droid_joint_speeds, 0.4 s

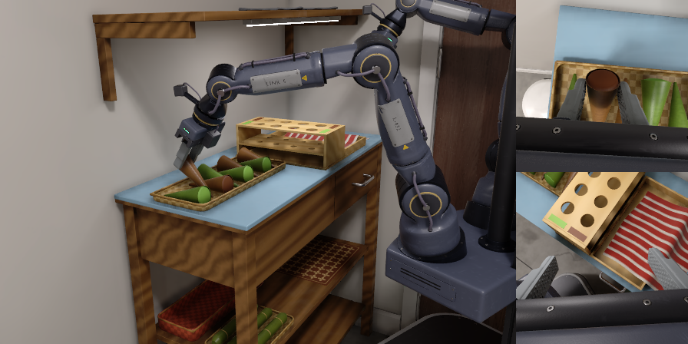R joints -62 15 -26 73 6 73 -26, 413 42 251, 29 51 -81, 87 -49 0, 110. L joints 44 8 -3 75 4 53 -32, 420 621 87, 51 20 -84, 38 -93 0, 38. Torso joints 264. Base. Camera -595 1133 412, 78 -55 -30, -59 -81 -2

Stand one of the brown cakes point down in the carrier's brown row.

[0.00, 0.00, 0.00, 0.00, 0.00, 0.00, 0.00, 0.00, 0.08, -0.39, 0.06, 0.37, 1.00, -0.35, -0.91, 0.68, 0.000, 0.000, 0.000, 0.000]
